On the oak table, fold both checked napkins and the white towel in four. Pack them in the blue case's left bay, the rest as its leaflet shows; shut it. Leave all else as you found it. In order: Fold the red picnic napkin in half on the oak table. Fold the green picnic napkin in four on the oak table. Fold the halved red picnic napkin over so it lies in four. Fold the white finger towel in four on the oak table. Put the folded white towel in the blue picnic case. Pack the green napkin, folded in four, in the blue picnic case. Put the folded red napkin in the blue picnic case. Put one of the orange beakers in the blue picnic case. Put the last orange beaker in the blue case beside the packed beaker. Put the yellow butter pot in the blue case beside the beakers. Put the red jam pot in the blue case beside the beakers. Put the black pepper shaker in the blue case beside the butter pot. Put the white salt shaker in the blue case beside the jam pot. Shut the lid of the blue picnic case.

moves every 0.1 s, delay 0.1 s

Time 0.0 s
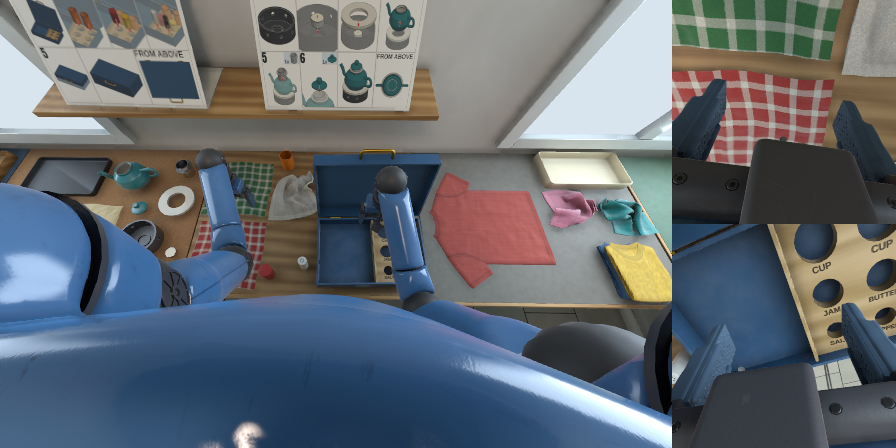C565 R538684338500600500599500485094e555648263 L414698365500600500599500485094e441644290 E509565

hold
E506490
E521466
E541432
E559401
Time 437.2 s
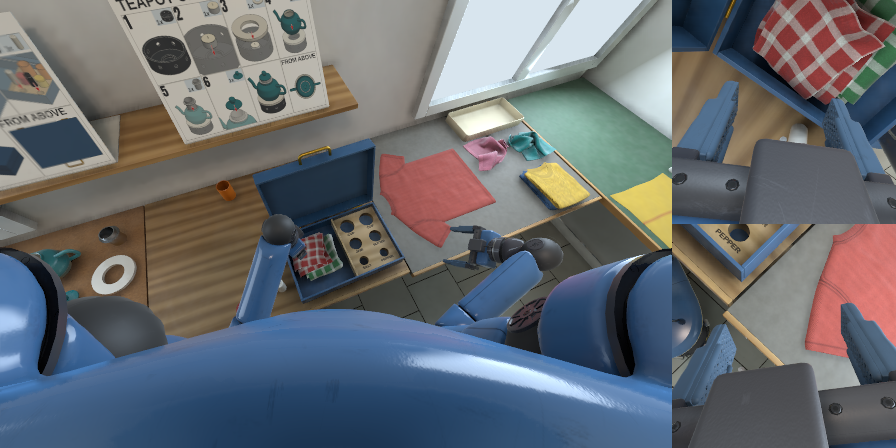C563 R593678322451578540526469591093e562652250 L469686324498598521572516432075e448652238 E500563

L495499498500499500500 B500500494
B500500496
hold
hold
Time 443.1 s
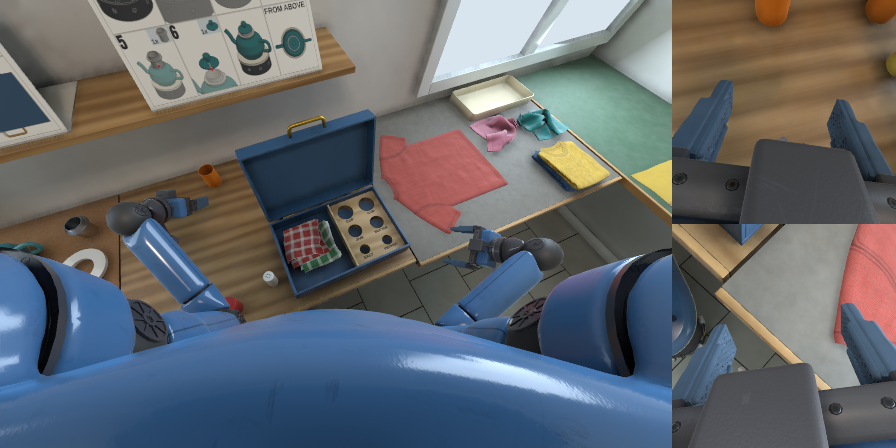C563 R593677322452578541526469591093e562652250 L393660352499574567600500501084e441651259 E500563

R496497507501497499500 L499503510499498500500
R494495513502495498500 L497505518498495499500
R491492518503494498500 L496507527497494499500
R489490521503492498500 L495508532497493500500
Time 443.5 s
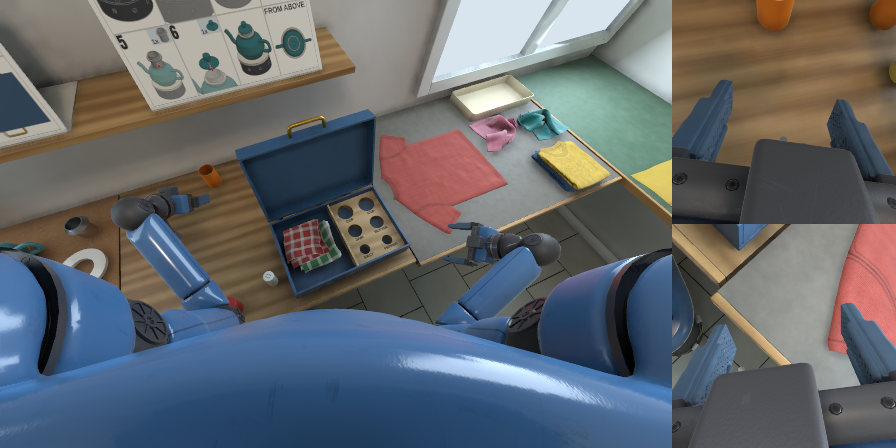C563 R591676326451578539521466592093e564652252 L392662358497576565600499505084e438650264 E500563

R489490523504491497500 L495508534497492500500
R489490523504491497500 L495508533497492499497
R489490522504492497500 L495508533497492499500
R489490522504492497500 L495508533497492500500
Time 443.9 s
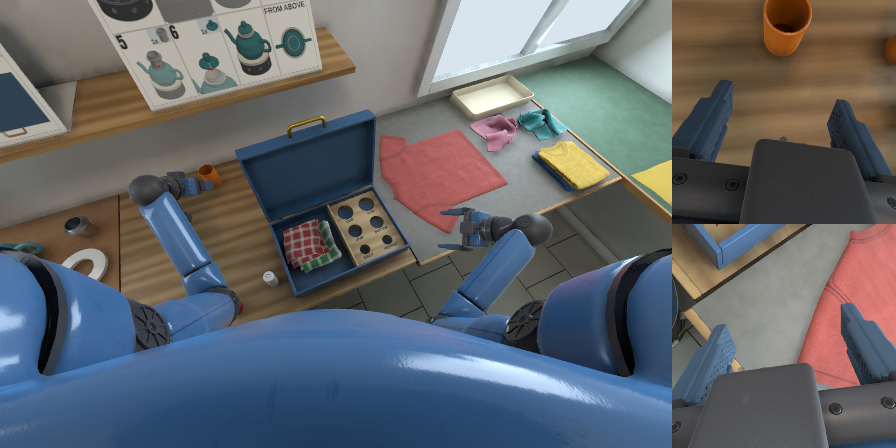C563 R586671336449578537507461592093e567651258 L389666373490579561599499517083e434646275 E500563

R489490522504492498500 L495508533497493500500
R491491520503492498500 L495508529498493500500
R493492516503494498500 L496506523498495500500
R495495510502496499500 L498503514499497500500
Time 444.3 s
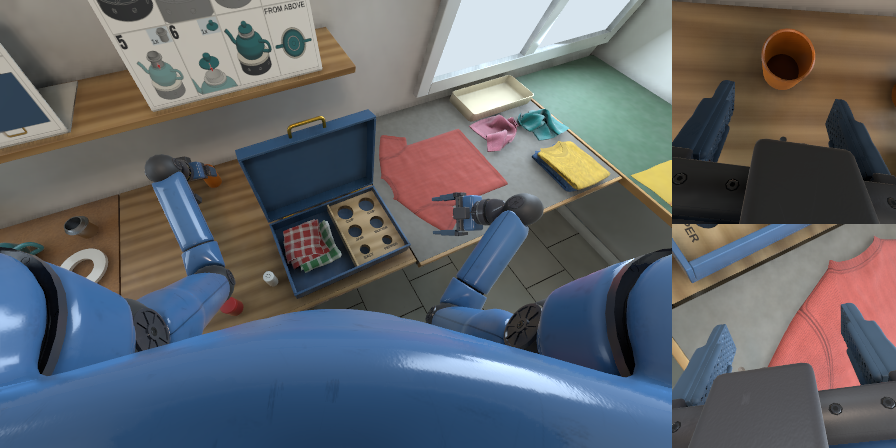C563 R582667345448578535494456590093e570650264 L387670386484581556596500528081e432641285 E500563

L499500505
hold
R500499499 L500499499
hold
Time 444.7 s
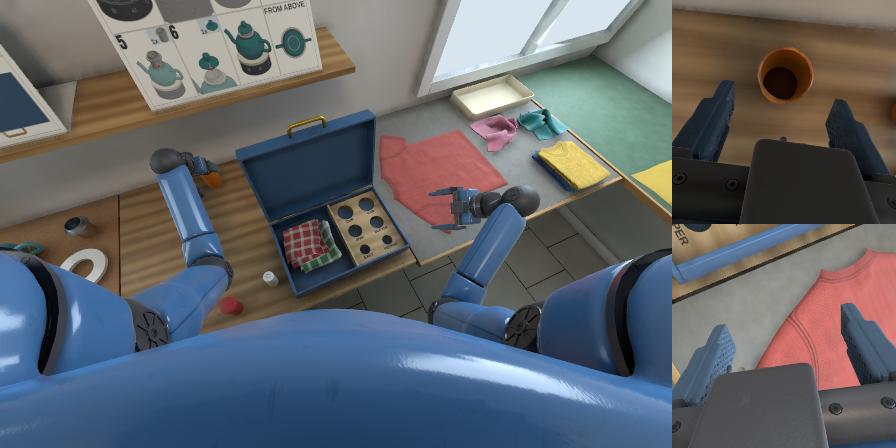C563 R581666347447578534492455589093e570650265 L387670389483582555596500529081e431641287 E500563

hold
L499505504500500500497
L498510507500499500496
L497516511
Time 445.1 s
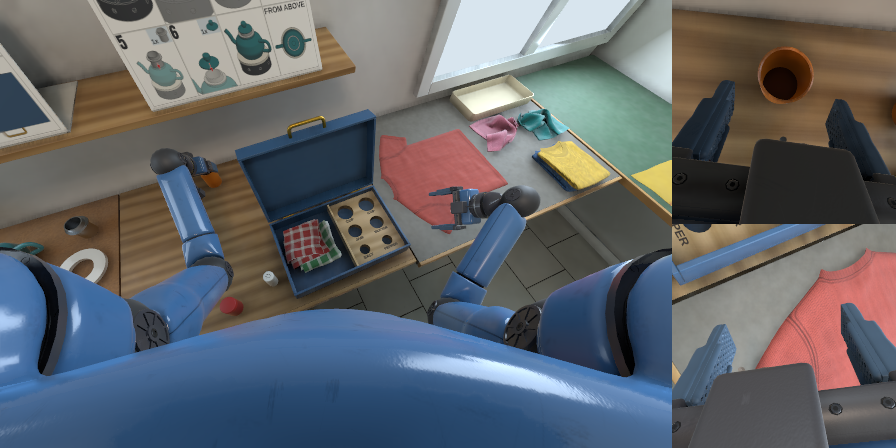C563 R581666347447578534492455589093e570650265 L386671390483582555596500529081e431640288 E500563

L496520513500500500495
L496521515
L496521515500500500496
L497517511
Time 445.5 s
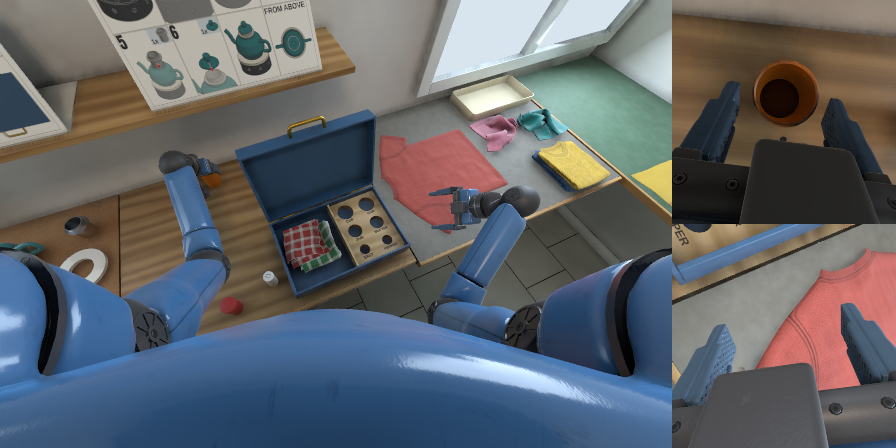C563 R581666347447578534492455589093e570650265 L385680396483582555595500530068e429637293 E500563

L498512507
L499505504
L500501501
hold
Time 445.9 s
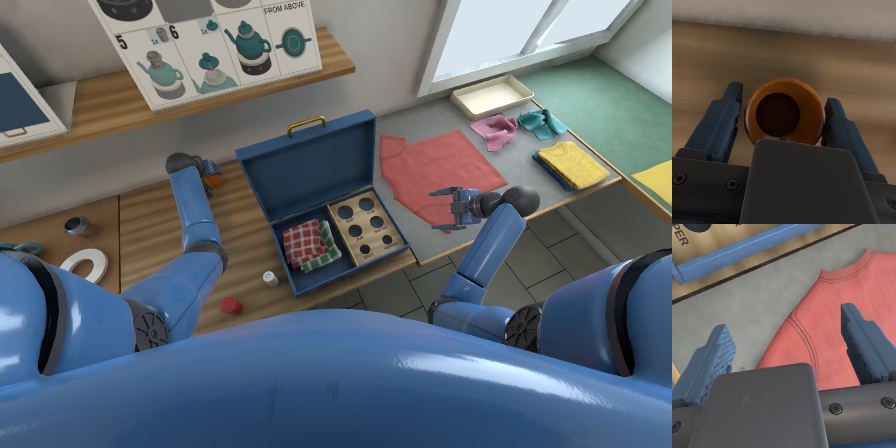C563 R581666347447578534492455589093e570650265 L384685399483582555595500530068e428636295 E500563

hold
L500500500500500500496
hold
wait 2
L500499499500500500496
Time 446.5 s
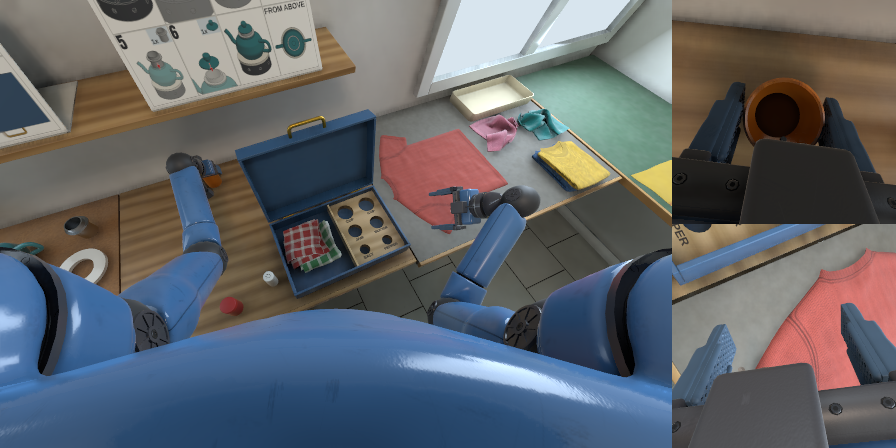C563 R581666347447578534492455589093e570650265 L384685399483582555595500530064e428636295 E500563

hold
L500500500500500500496
hold
L500500500500500500496
hold
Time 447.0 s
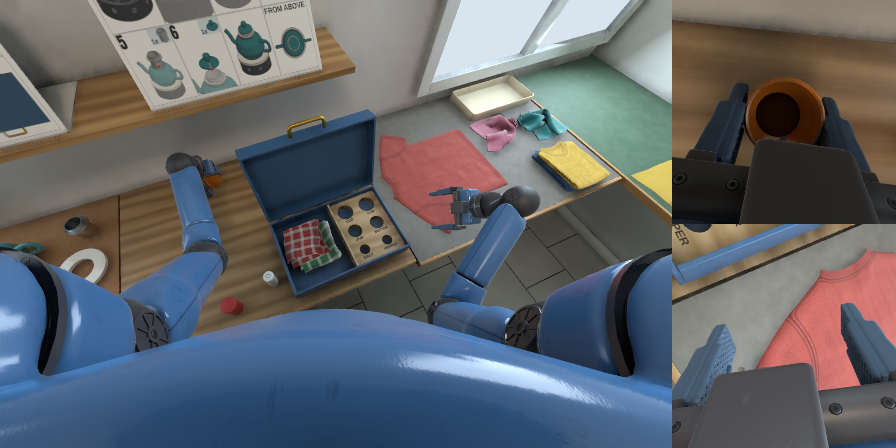C563 R581666347447578534492455589093e570650265 L384685399483582555595500530059e428636295 E500563

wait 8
L500492499
L501482497
L503476492500501500500
L505474487
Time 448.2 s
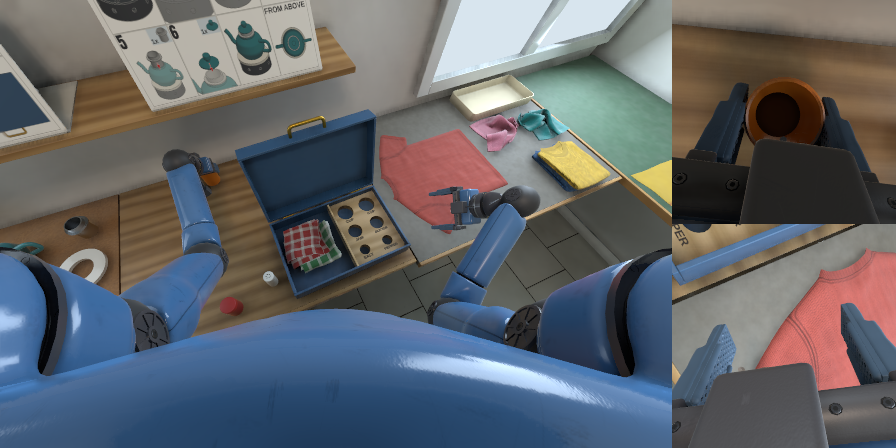C563 R581666347447578534492455589093e570650265 L385677396483582555596500529059e429637293 E500563

L507474479500502500500
L509478472500503499500
L510481467500503499500
L511484463499503500500
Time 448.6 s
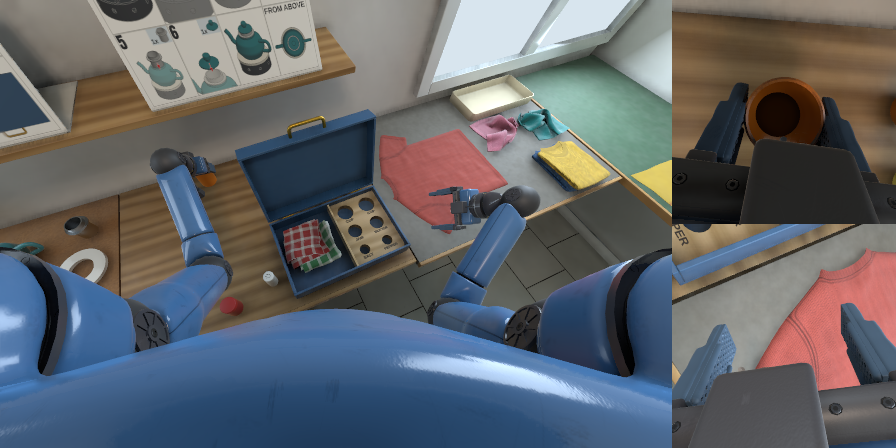C563 R581666347447578534492455589093e570650265 L388668386486582556597499526059e432642285 E500563

L513487461500503500500
L514489461500503500500
L514492463500504500500
L515495466500506500500
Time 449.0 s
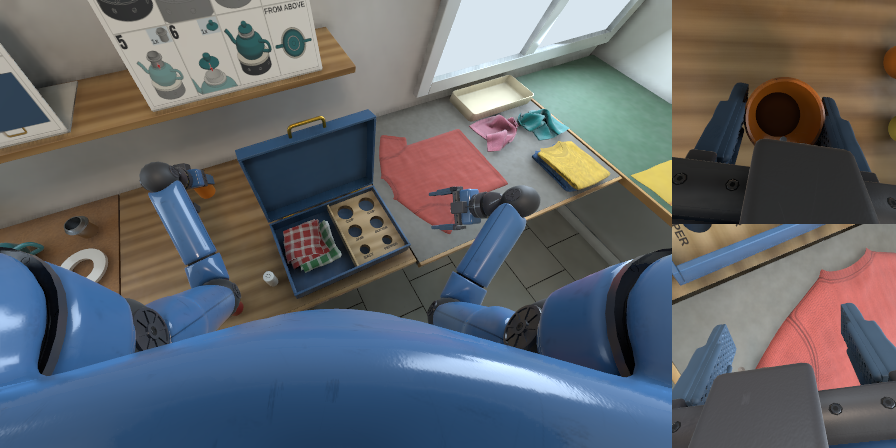C563 R581666347447578534492455589093e570650265 L394663369488582556598500521059e437648272 E500563

L518497467500507500500
L521497467499507500500
L524497468499507500500
L526497469500507500500
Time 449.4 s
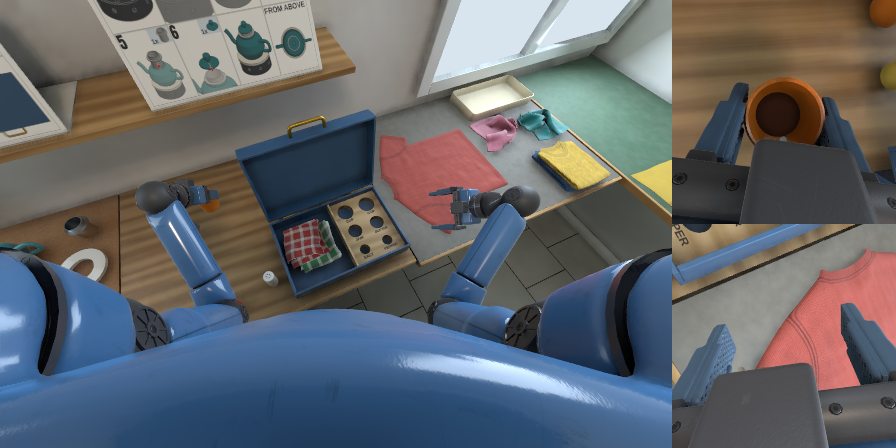C563 R581666347447578534492455589093e571650265 L404662355494582557599500511059e443651261 E500563

L528498471500507500500
L529498473500508499500
L529499475500508499500
L528499478500507500500
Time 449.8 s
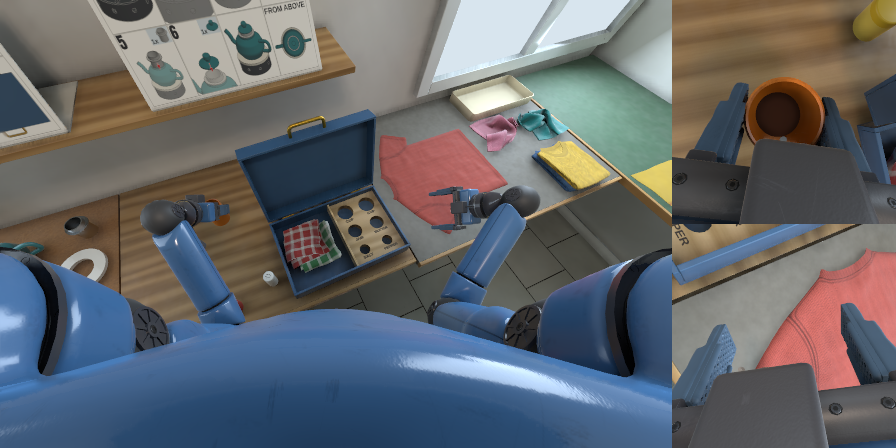C563 R581666347447578534492455589093e570650265 L416661343501582557600500499059e450652249 E500563

L529499481500505500500
L531499483500504500500
L534499485500503500500
L537499487500503499500
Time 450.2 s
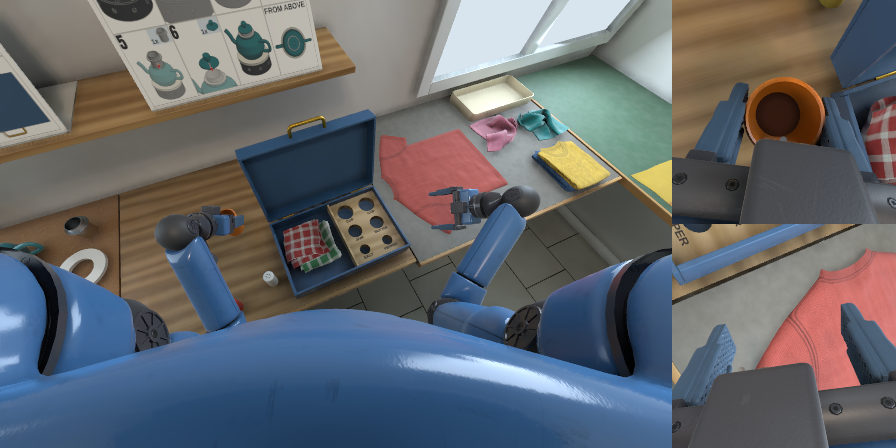C563 R581666347447578534492455589093e570650265 L430661335504582557600500493059e455652237 E500563

L539499490500503499500
L540499492500503500500
L540499495500503500500
L539499499500503499500
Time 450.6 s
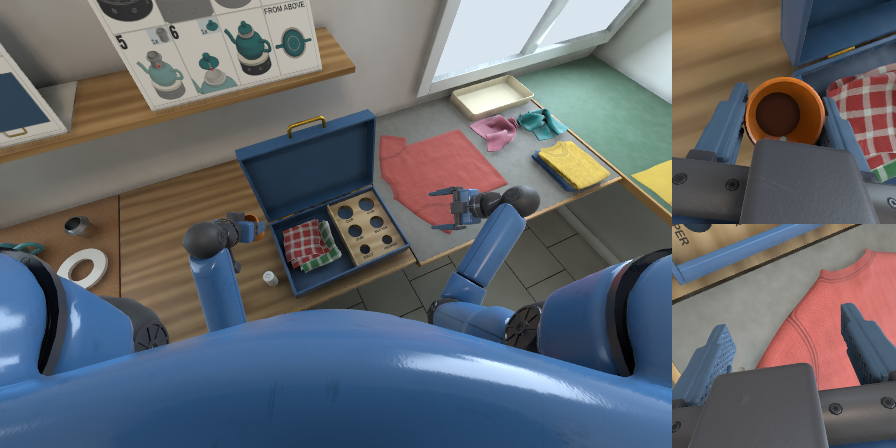C563 R581666347447578534492455589093e570650265 L449660331506582557599500489059e454650229 E500563

L538499503
L536500507500500500500
L535500509500498500500
L536499509500497499500
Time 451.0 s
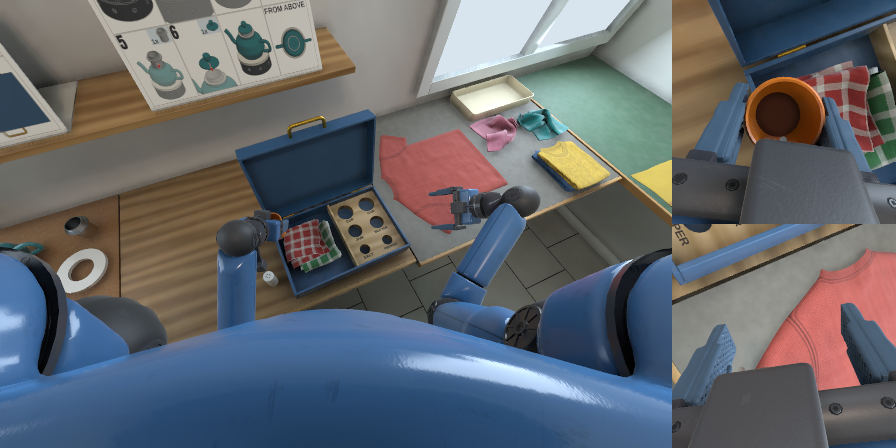C563 R581666347447578534492455589093e570650265 L463660334506582557599500489059e448651232 E500563

L537499510500497499500
L537499511500496500500
L537499511500496500500
L537499512500497500500
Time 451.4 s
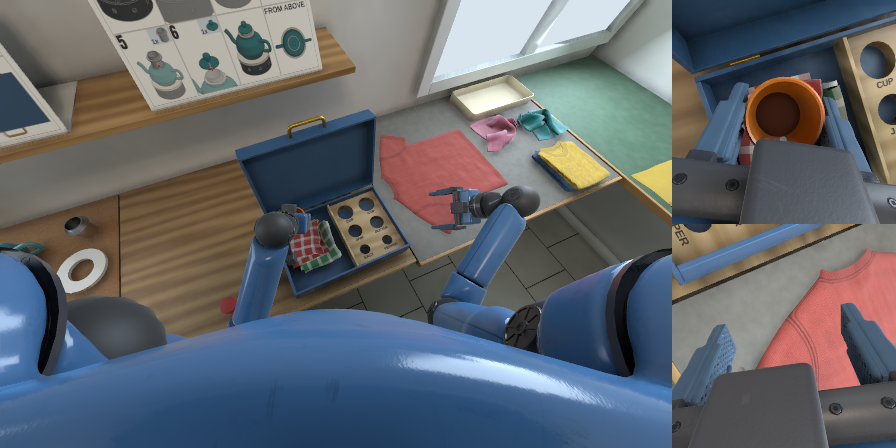C563 R581666347447578534492455589093e570650265 L480660338503582557600500495059e449652243 E500563

L537499513500497499500
L537499513500497499500
L536500513500496500500
L535501513500495500500
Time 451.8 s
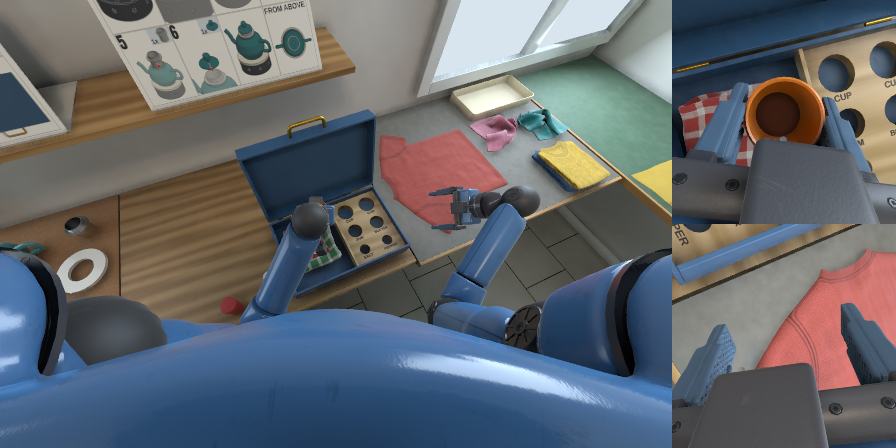C563 R581666347447578534492455589093e570650265 L496660344499582557600500501059e456652254 E500563

L534504514500494500500
L534507514500493500500
L534510514500493499500
L532512513500493499500
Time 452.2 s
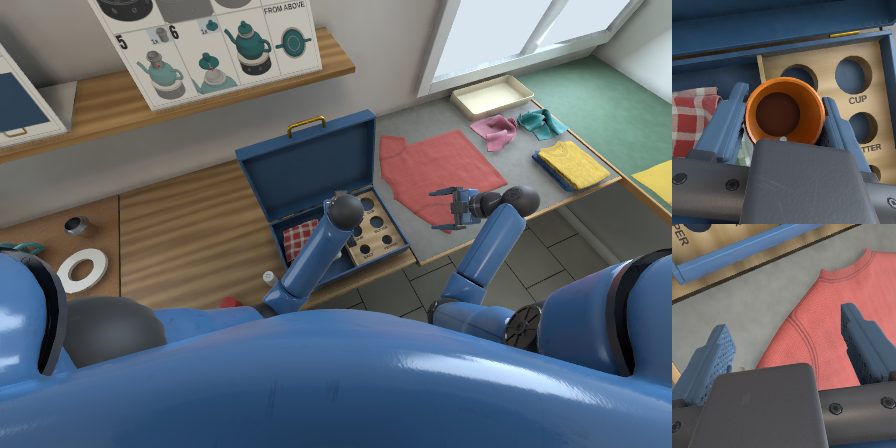C563 R581666347447578534492455589093e570650265 L511663351494582557599500512059e466649264 E500563

L526511510500494500500
L518507507500496500500
L509503504
hold
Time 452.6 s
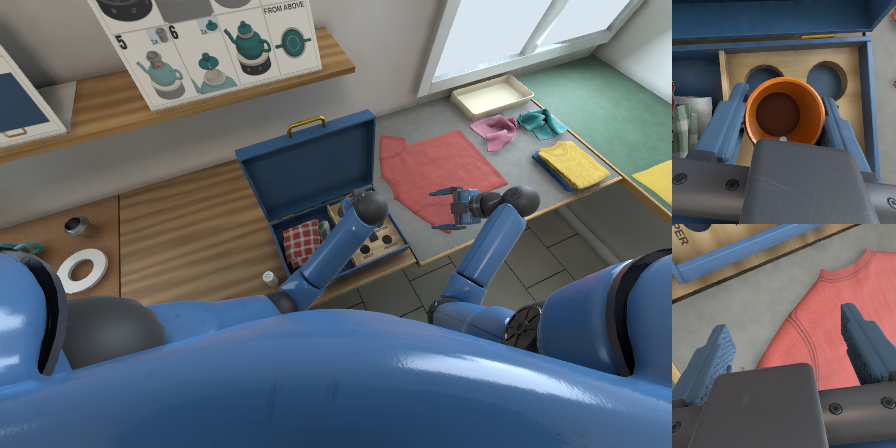C563 R581667347447578534492455589093e570650265 L519667354490582556598500518059e472647269 E500563

hold
hold
hold
hold
L504500504
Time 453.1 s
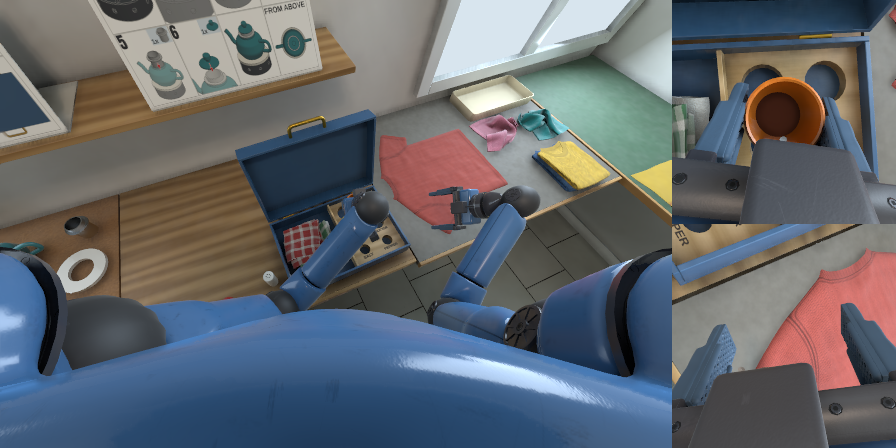C563 R581666347447578534492455589093e570650265 L519667354490582556598500518059e472647269 E500563

L508500508
L512501512
L514502515500499500500
L514503516
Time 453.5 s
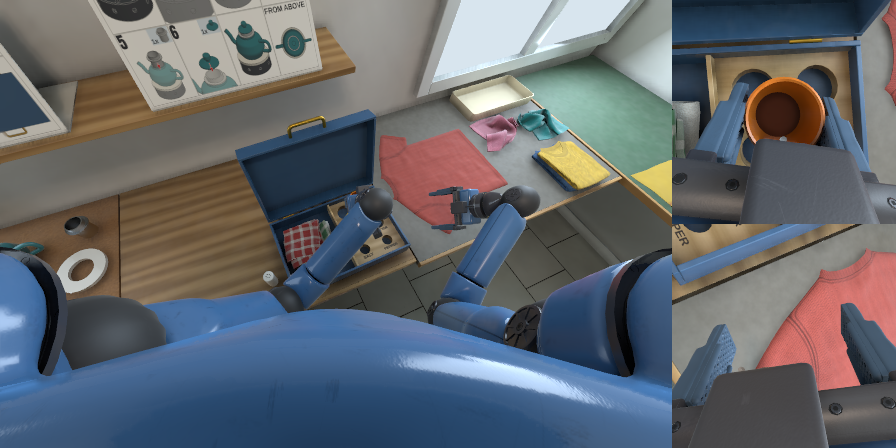C563 R581666347447578534492455589093e570650265 L523667358490582556598500518059e477645273 E500563

L513504514
L512505513500500500500
L511506512
L509508511500499500500
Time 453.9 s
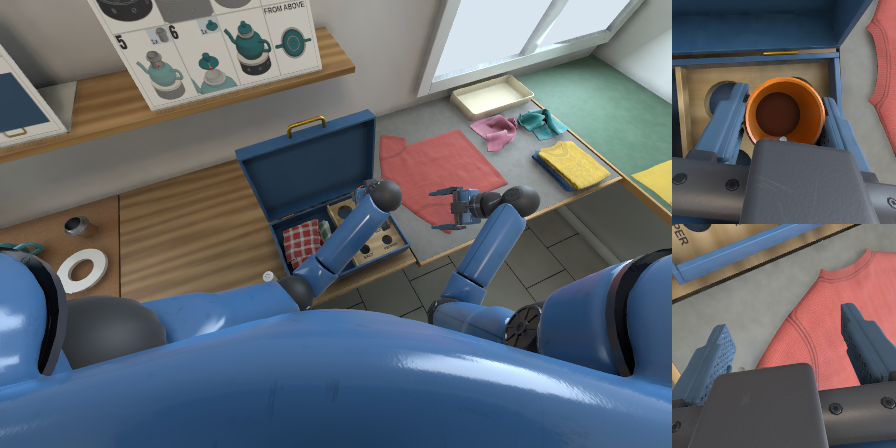C563 R581666347447578534492455589093e570650265 L529670365489582556598500519059e481641278 E500563

L507511510500498500500
L505511507
L503510504
hold
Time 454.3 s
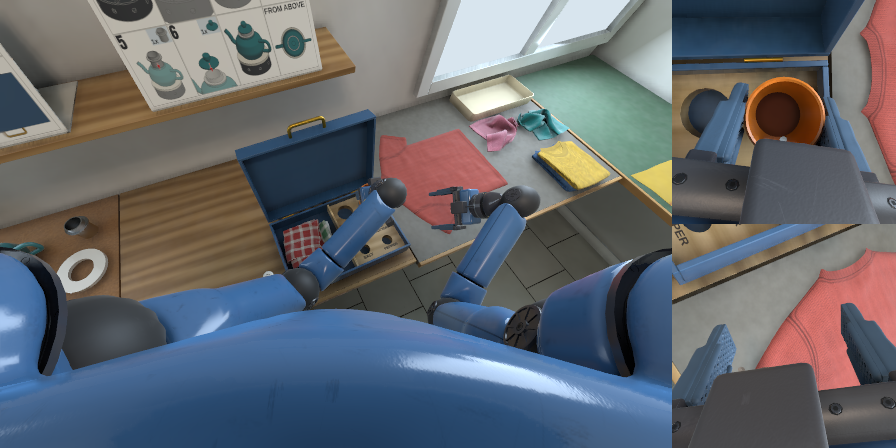C563 R581667347447578534492455589093e570650265 L532675369488582556598500521059e483640280 E500563

hold
L500499500
hold
hold
hold
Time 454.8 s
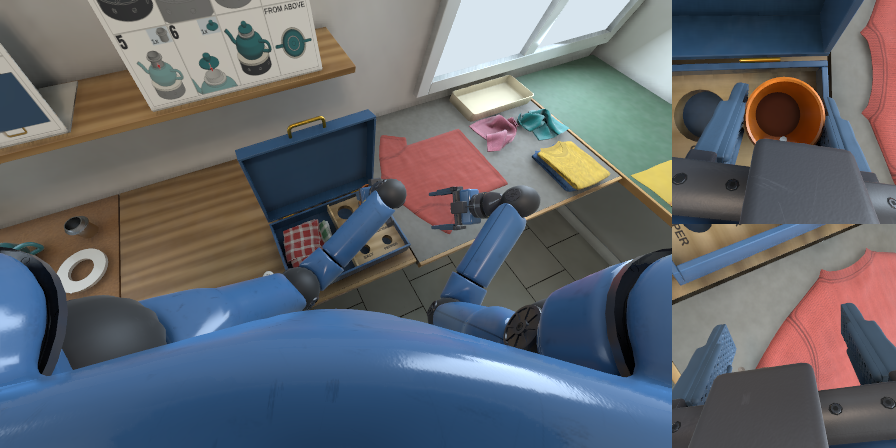C563 R581666347447578534492455589093e570650265 L532675369488582556598500521059e483640280 E500563

hold
hold
L500499499
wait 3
L500500500
L500501500
L500502500
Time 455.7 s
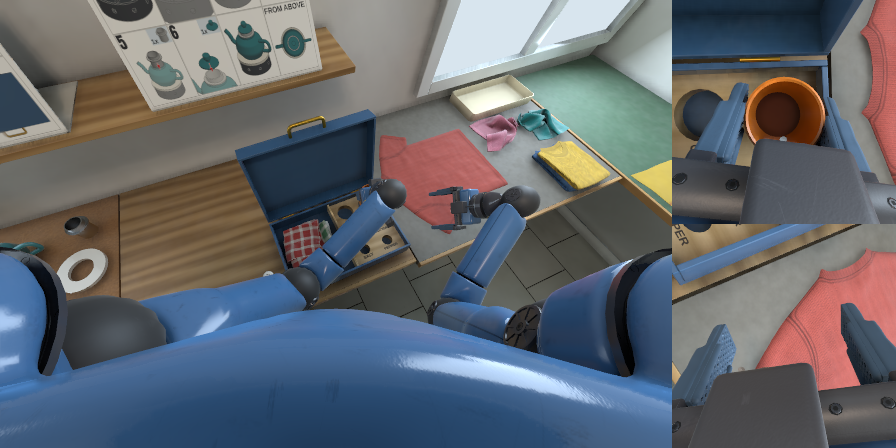C563 R581666347447578534492455589093e570650265 L532675369488582556598500521059e483640280 E500563

L500504500
L500505500
L500505500
L500505500501500500500
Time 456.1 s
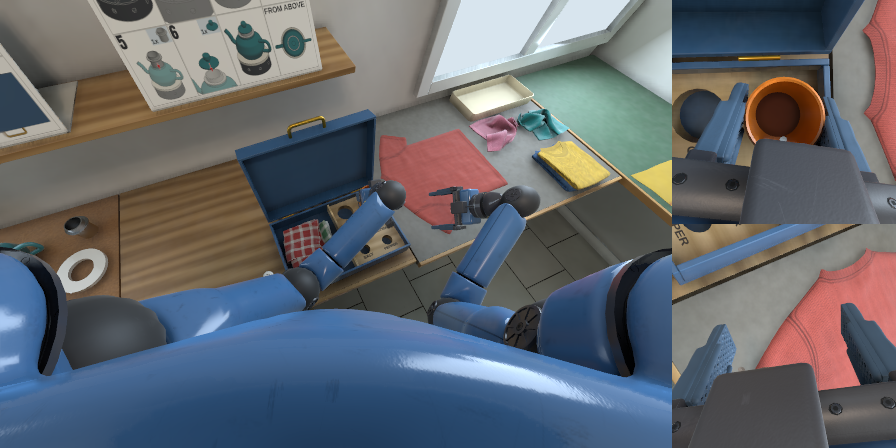C563 R581666347447578534492455589093e570650265 L532677369488582556598500521059e483640280 E500563

L500504499
L500504499
L500505500
L500505500
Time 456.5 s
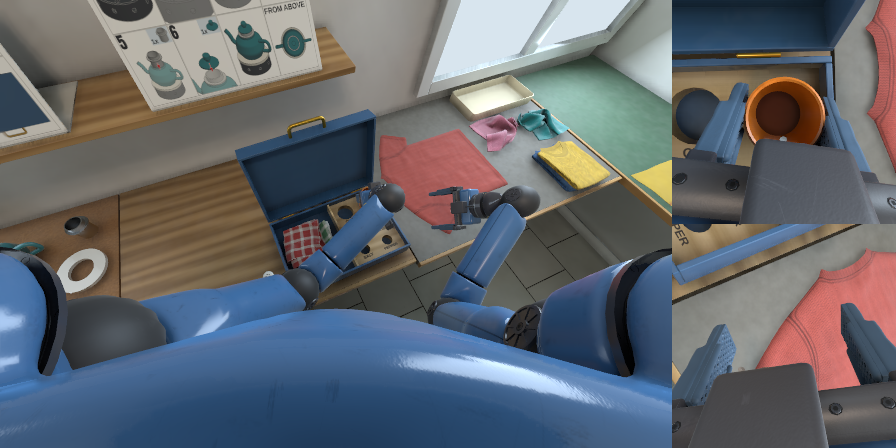C563 R581666347447578534492455589093e570650265 L532680369488582556598500521059e483640280 E500563

L500505500
L499505500
L499504500500499500500
L500504500
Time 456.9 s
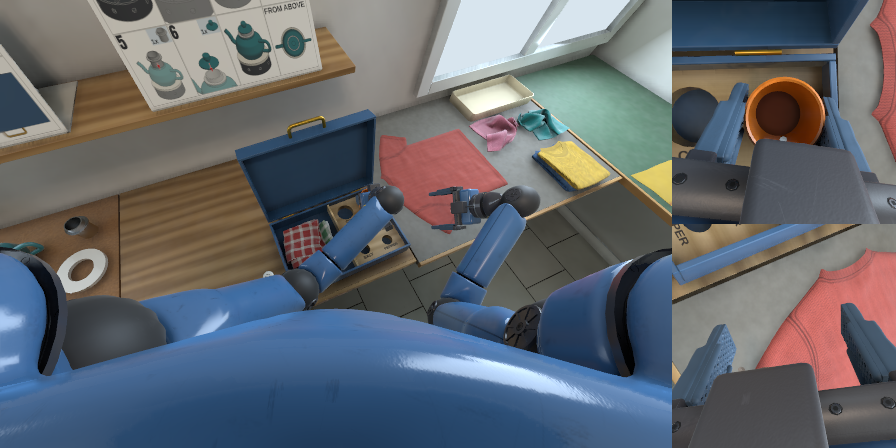C563 R581666347447578534492455589093e570650265 L532682369487582556598500522059e483640279 E500563

L500504500
L500504500
L500505499
hold
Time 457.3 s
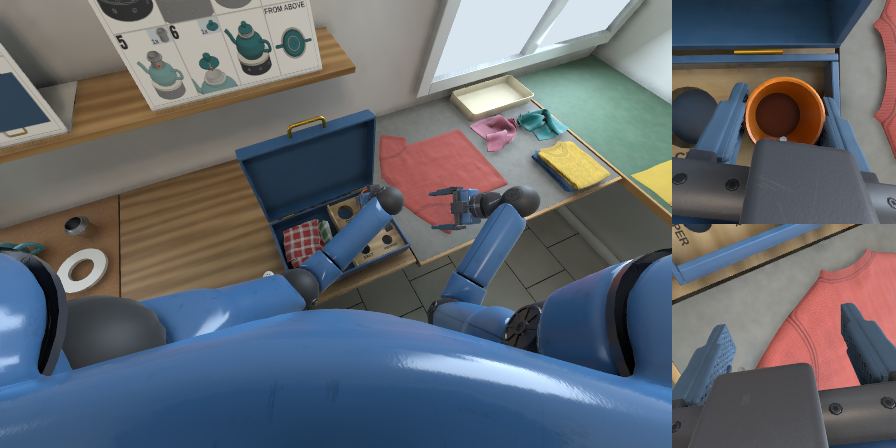C563 R581666347447578534492455589093e571650265 L532683370487581557598500522059e483640280 E500563

L500504499
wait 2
L500501499499500500510
L500498499498501500507
L500491498
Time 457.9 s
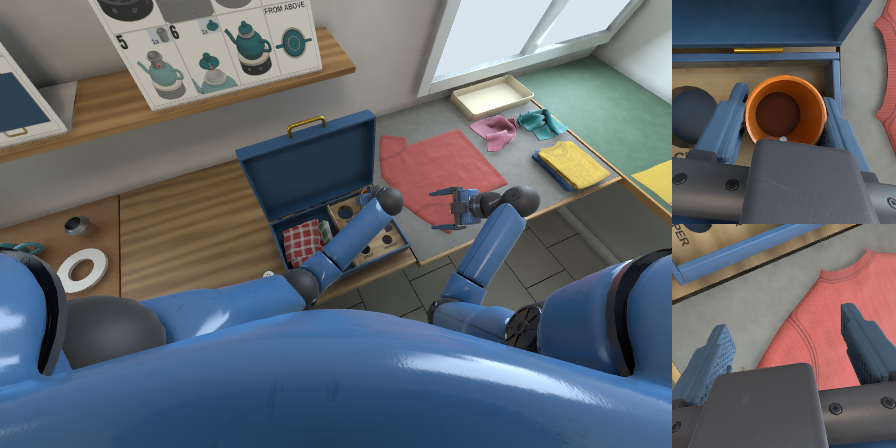C563 R581666347447578534492455589093e570650265 L532683369488582556598500521059e483640280 E500563

L501483497
L501477494
L501474493
L501477493
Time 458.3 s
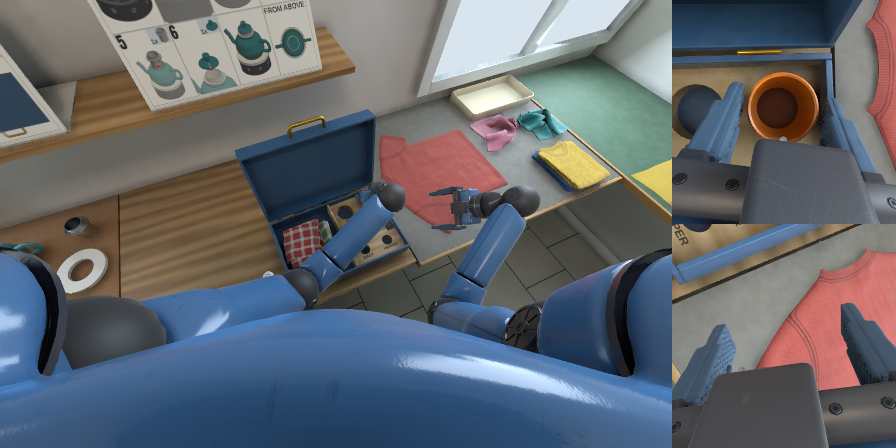C563 R581666347447578534492455589093e570650265 L532674367488582556598500521066e483640279 E500563

L501482495
L501490497
hold
hold
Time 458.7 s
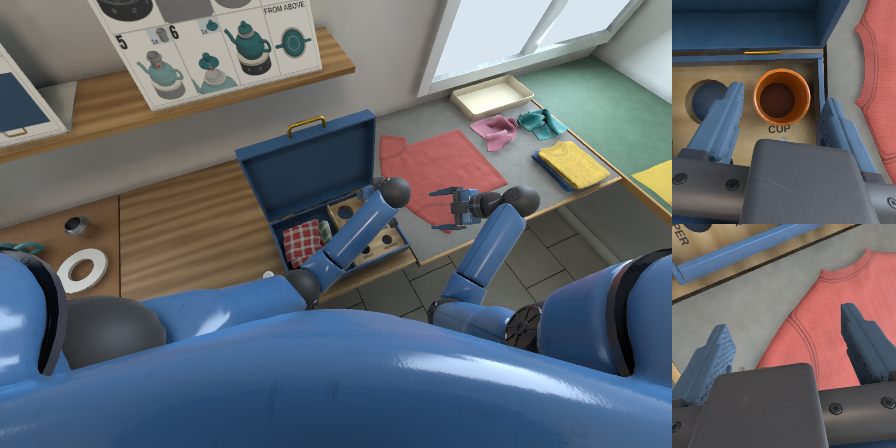C563 R581666347447578534492455589093e570650265 L533669365488582555598500521066e484640279 E500563

hold
L492497494500501500500
L483495487501503500503
L473493480501504500500
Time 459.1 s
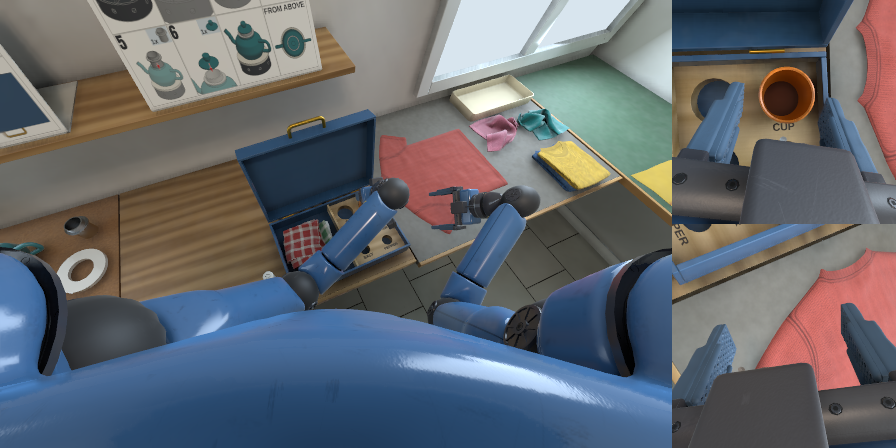C563 R581667347447578534492455589093e570650265 L529668362489582556598500519066e480642276 E500563

L466491476500505500500
L462491475500506500500
L462492476500506500500
L462494478500506501500
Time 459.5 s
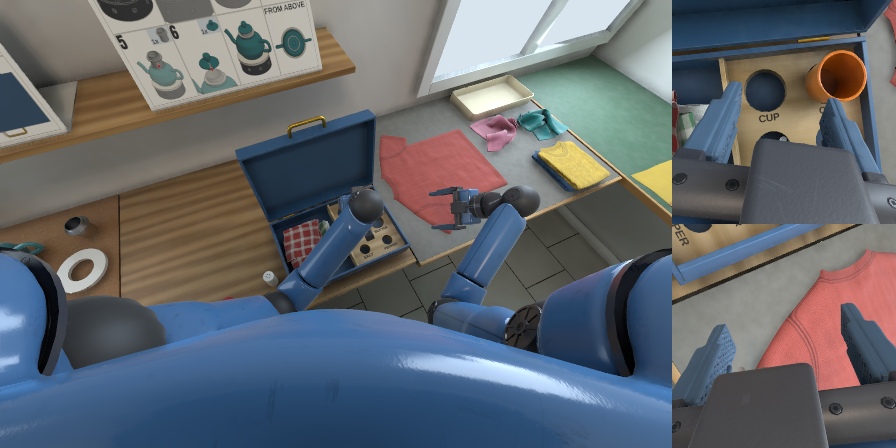C563 R581666347447578534492455589093e571650265 L514664352495582557599499510069e467649265 E500563

L461495480500506501503
L460497481500506500500
L459498481500506500500
L458499483500505500500
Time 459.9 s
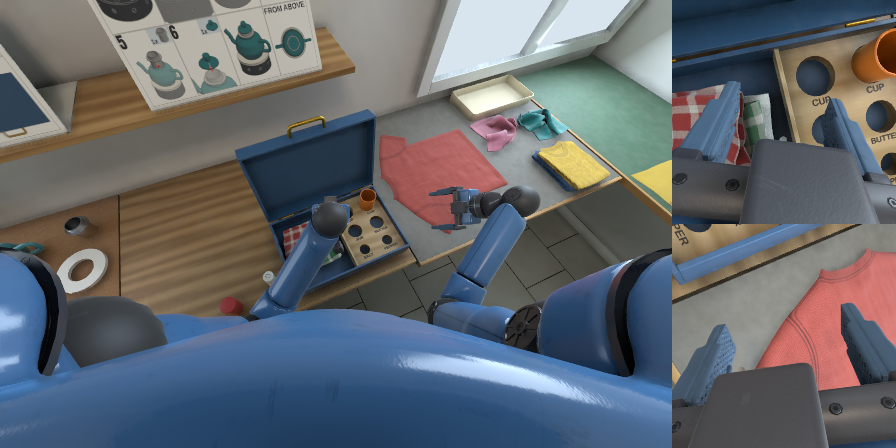C563 R581666347447578534492455589093e570650265 L496663343500582557600500500072e455652253 E500563

L457500484500504500500
L456501485500505501500
L455501486500505501503
L455501487501504500500
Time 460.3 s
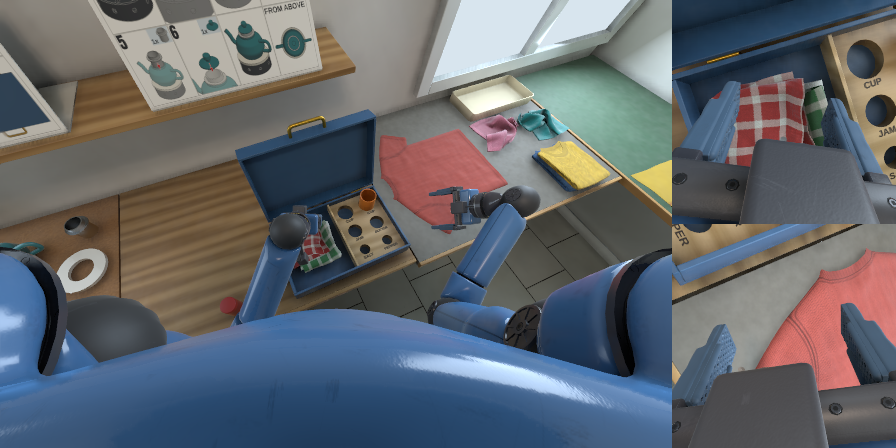C563 R581666347447578534492455589093e570650265 L477663337504582557600500493072e447652238 E500563

L455502487500504500500
L456502489500505501500
L458502491500505501500
L459502493500505501500
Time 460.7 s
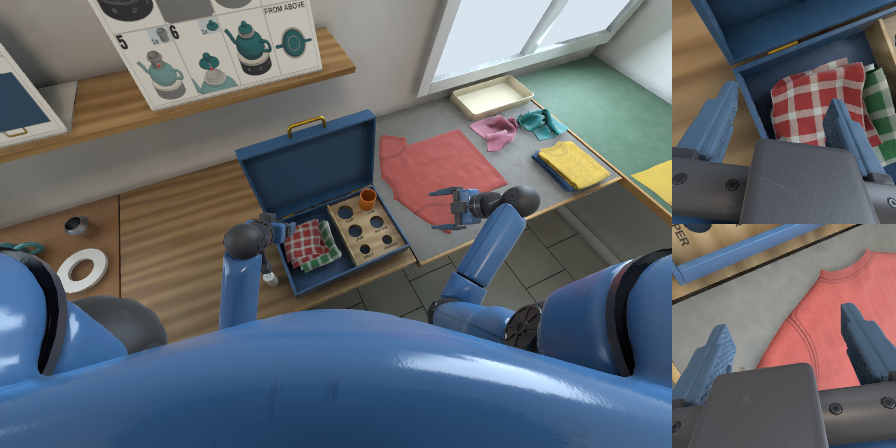C563 R581666347447578534492455589093e570650265 L458664332509582557599500485075e450650226 E500563

L459502497500506501500
L457503503500508500500
L454504509500508500503
L451504515500508501500
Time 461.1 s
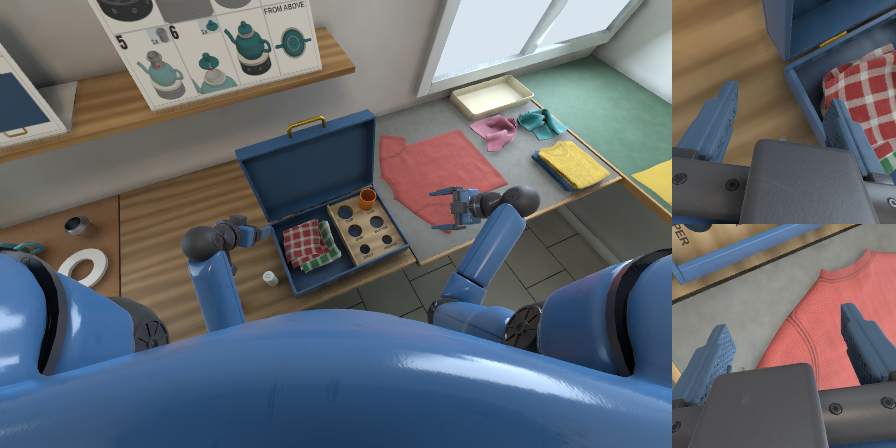C563 R581666347447578534492455589093e570650265 L436665333516581556596500472075e457651233 E500563

L452505520500509501504
L456505525500509501500
L462504528500508501500
L471503531499508500500
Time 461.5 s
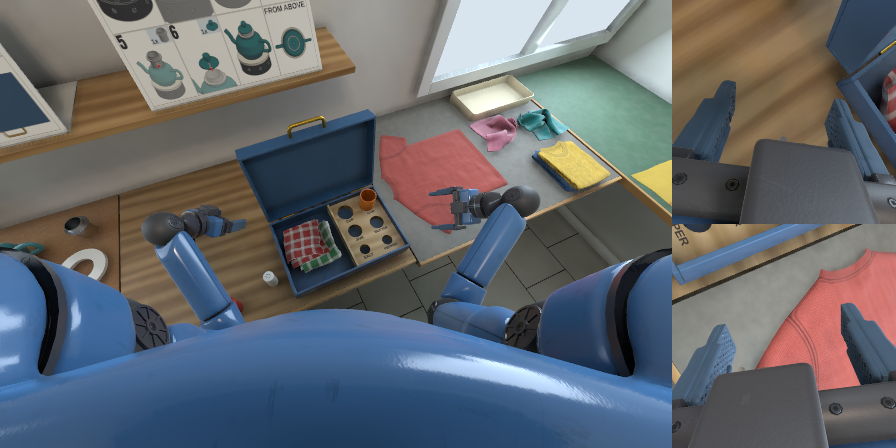C563 R581666347447578534492455589093e571650265 L420667343523581554592500461079e448652251 E500563

L480503535499508500500
L487504540500508501500
L492504544501508501500
L496503546500508500500
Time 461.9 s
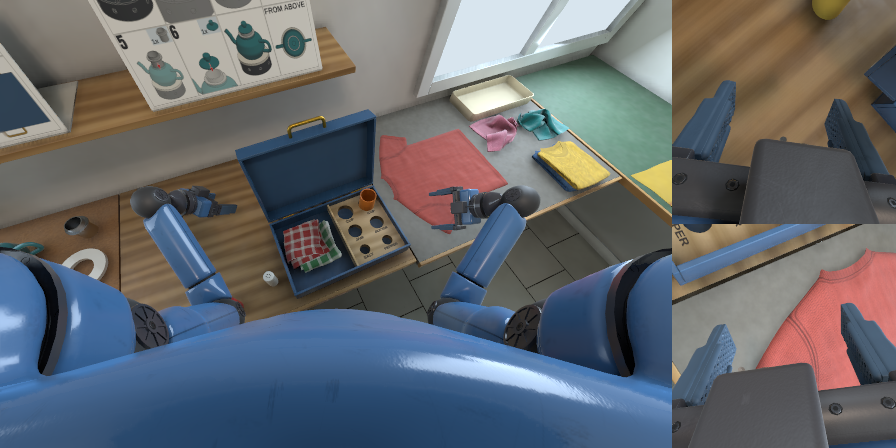C563 R581666347447578534492455589093e570650265 L413669360529582550586500449079e437649268 E500563

L499503547500508500500
L503502546500508501500
L506501543500507501500
L511499540501504500500
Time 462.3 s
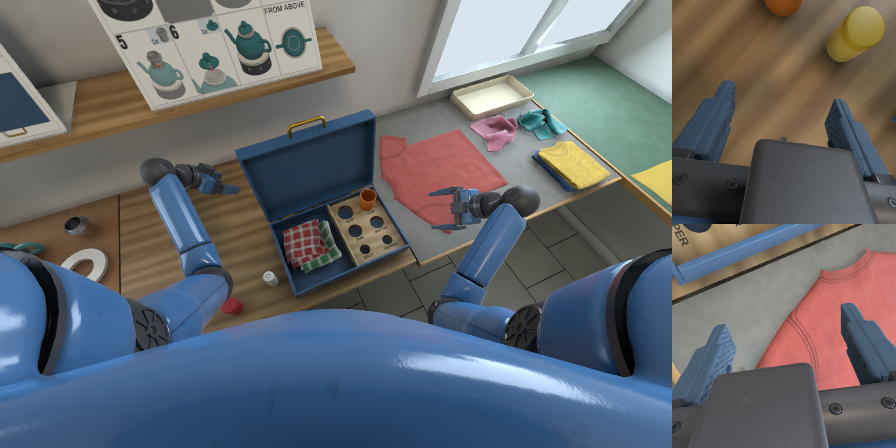C563 R581666347447578534492455589093e571650265 L414670380535582545579500439079e430641285 E500563

L516499538501502500500
L523499538
L526498537500501501500
L524497530
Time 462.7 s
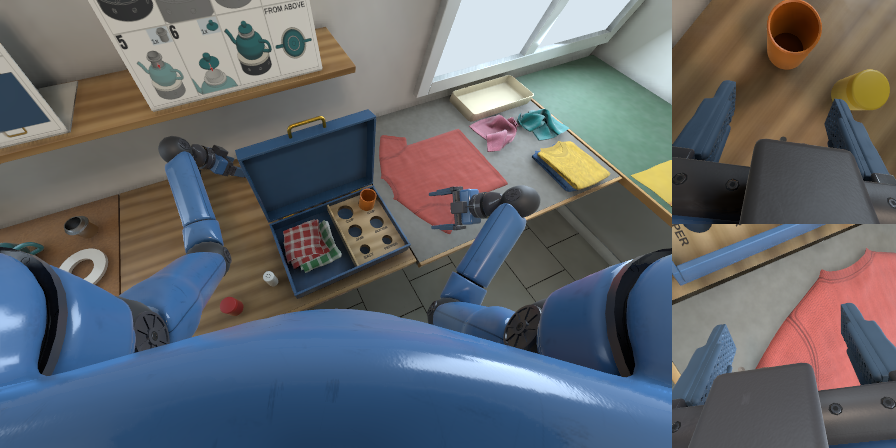C563 R581666347447578534492455589093e570650265 L423669397536582544577500437079e431634298 E500563

L519498521500501500500
L511499510
hold
hold
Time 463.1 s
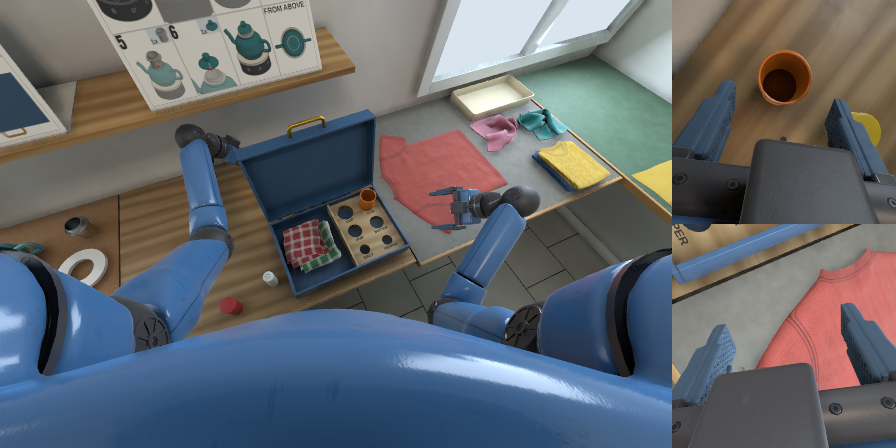C563 R581666347447578534492455589093e570650265 L428669403537582544577500436079e432632302 E500563

hold
hold
hold
L502505502
L504511505500500500497
